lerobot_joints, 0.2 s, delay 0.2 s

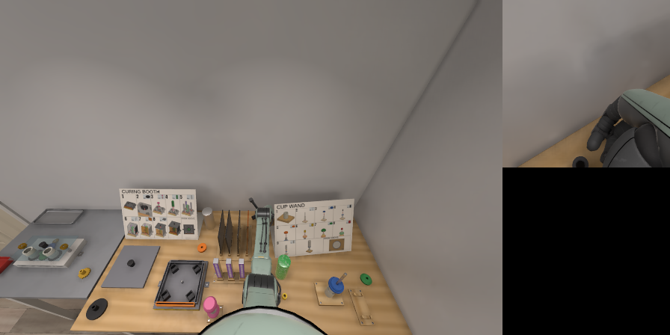R joints -4 24 59 -5 -48 63, 759 70 56, 20 48 -85, 70 -68 -22, 17, tips 22 31 128, 23 82 130, 8 52 90, -13 48 80. Torso joints 751. Head 9 40. Camera 114 13 979, 76 12 -64, 16 -99 0
{"j1.pos": -3.6, "j2.pos": 24.0, "j3.pos": 59.3, "j4.pos": -5.0, "j5.pos": -48.0, "j6.pos": 62.7, "grip.pos": 15, "thumb_x.pos": 22.4, "thumb_y.pos": 31.1, "thumb_z.pos": 128.4, "index_x.pos": 23.1, "index_y.pos": 81.7, "index_z.pos": 130.3, "middle_x.pos": 8.0, "middle_y.pos": 52.4, "middle_z.pos": 89.6, "ring_x.pos": -13.5, "ring_y.pos": 48.4, "ring_z.pos": 79.7, "t1.pos": 751.4, "pan.pos": 9.0, "tilt.pos": 40.0}

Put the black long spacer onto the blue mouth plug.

{"j1.pos": -4.1, "j2.pos": 26.3, "j3.pos": 53.5, "j4.pos": -5.8, "j5.pos": -44.5, "j6.pos": 63.9, "grip.pos": 15, "thumb_x.pos": 22.4, "thumb_y.pos": 31.4, "thumb_z.pos": 128.0, "index_x.pos": 23.1, "index_y.pos": 80.7, "index_z.pos": 130.3, "middle_x.pos": 8.0, "middle_y.pos": 52.4, "middle_z.pos": 90.0, "ring_x.pos": -13.5, "ring_y.pos": 48.8, "ring_z.pos": 79.8, "t1.pos": 751.4, "pan.pos": 9.0, "tilt.pos": 40.0}
